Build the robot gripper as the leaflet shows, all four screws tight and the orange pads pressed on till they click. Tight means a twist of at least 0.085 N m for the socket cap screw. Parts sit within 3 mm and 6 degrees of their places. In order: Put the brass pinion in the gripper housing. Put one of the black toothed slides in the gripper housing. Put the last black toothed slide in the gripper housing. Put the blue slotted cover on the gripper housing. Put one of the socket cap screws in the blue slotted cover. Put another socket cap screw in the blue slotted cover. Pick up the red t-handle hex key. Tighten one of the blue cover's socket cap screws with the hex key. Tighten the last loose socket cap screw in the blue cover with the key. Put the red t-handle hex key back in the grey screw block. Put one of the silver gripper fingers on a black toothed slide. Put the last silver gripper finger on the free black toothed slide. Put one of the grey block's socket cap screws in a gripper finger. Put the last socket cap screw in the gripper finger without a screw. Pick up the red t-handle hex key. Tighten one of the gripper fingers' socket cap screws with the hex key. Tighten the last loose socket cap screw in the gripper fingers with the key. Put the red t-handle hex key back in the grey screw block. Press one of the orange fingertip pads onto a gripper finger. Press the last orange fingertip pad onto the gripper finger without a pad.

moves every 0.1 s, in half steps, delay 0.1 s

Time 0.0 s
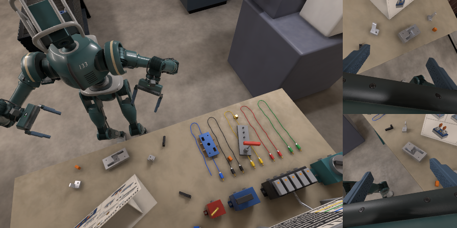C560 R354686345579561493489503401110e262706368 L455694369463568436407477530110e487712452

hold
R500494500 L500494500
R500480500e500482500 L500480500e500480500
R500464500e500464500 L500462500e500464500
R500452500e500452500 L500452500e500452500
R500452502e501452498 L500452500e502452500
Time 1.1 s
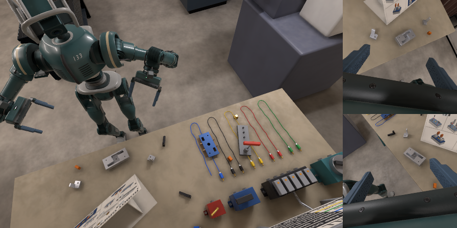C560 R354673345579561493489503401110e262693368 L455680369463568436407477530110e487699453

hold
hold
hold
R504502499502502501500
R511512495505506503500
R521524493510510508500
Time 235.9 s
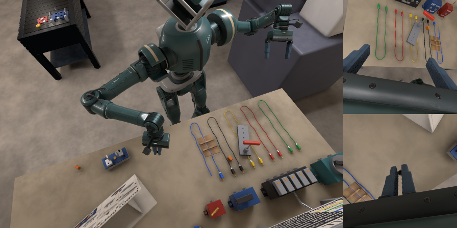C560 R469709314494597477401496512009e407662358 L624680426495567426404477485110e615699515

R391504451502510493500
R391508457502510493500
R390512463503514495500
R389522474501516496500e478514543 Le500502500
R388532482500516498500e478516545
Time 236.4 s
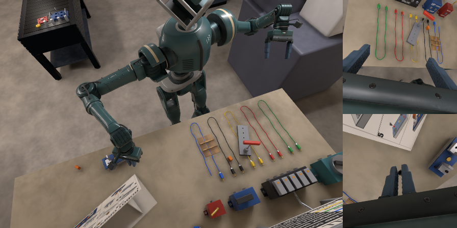C560 R444710303497598480402502522009e397665372 L624680426495567426404477485110e615699515

R390544496498518499500
R395554509496520501500
R403564524495520503500
R410568535495520505500e483508556
R420570544495520505500e484508560
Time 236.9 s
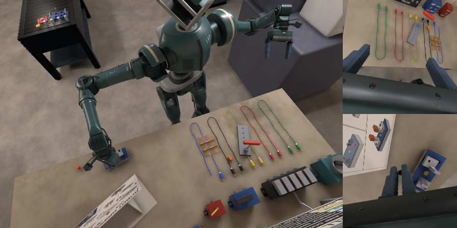C560 R416723303495598479407503537009e391667385 L624680426495568426404477485110e615699515

R431568546495518505500e487510557
R450554539497514505500
R467536527497510503500
R483520514
hold
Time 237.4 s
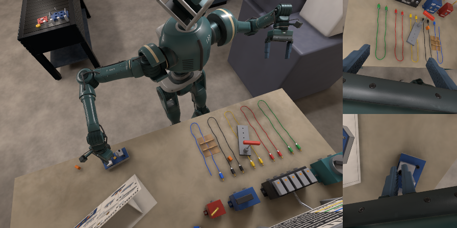C560 R399738313487596476414501551009e389669397 L624680426495568426404477485110e615699515

hold
hold
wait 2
R500504498
R500508498
R500510498500500502500
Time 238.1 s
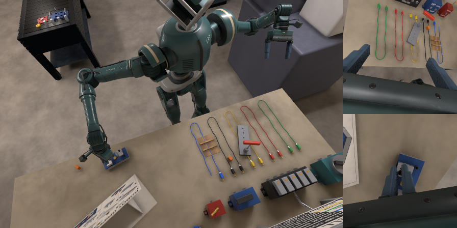C560 R399739313487596476414501551009e388669398 L624680426495568426404477485110e615699515

R500510498
R500510498
R498512500
R498512500
R500510500
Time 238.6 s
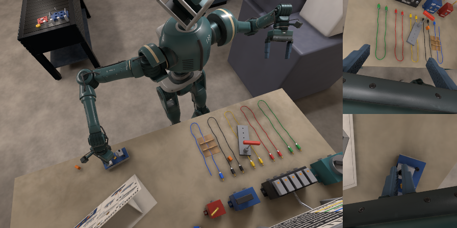C560 R399742313487596477414500551009e389669396 L624680426495568426404477485110e615699515

R500510500
R500510500
R500510500
R500510500
R500500500
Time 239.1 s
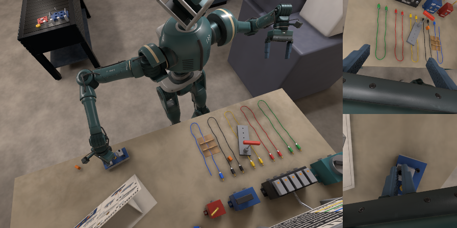C560 R399744313486596476414500551009e389669396 L624680426495568426404477485110e615699515

hold
hold
hold
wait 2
R500500500500500500514
R500500500500500500507
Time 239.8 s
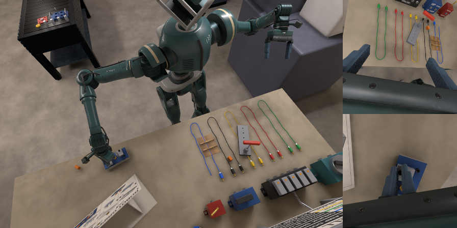C560 R399744313486596476414500551009e389669396 L624680426495568426404477485110e615699515

hold
hold
hold
hold
R500476500
R502450500
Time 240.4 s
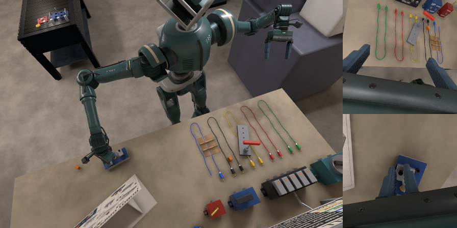C560 R399744313486596477414500551016e389669396 L624680426495568426404477485110e615699515

R516430500502496500500
R535424502502490500500e499496504
R565434505502480501500e501500496
R593448508505472503500e503500481
R609456506505466503500e505496470
